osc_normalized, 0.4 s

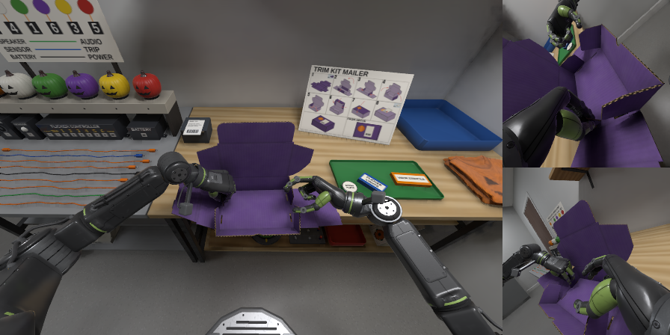R 416 -116 120, -17 91 -37, 93 27 24, 50, tips 15 14 124, 24 79 125, 6 79 125, -10 40 66, -22 39 60. L 470 93 42, 20 5 -98, -21 98 0, 0, tips 16 -36 124, 23 -48 125, 5 -49 123, -10 -43 56, -22 -42 51. Base. Head 0 46. Camera 102 0 574, 69 0 -72, 1 -100 0

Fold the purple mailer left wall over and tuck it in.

[-0.048, -0.091, -0.084, 0.319, 0.228, -0.257, -0.04, 0.000, 0.000, 0.000, 0.000, 0.000, 0.000, 0.000, 0.000, 0.000, 0.000, 0.000, 0.000, 0.000, 0.000, 0.000, 0.000, 0.000, 0.000, 0.000, 0.000, 0.000, 1.00, 0.000, 0.000, 0.000, 0.002, -0.007, 0.001, 0.000, 0.000, 0.000, 0.000, 0.000, 0.000, 0.000, 0.000, 0.000, 0.000, 0.000, 0.000, 0.000, 0.000]
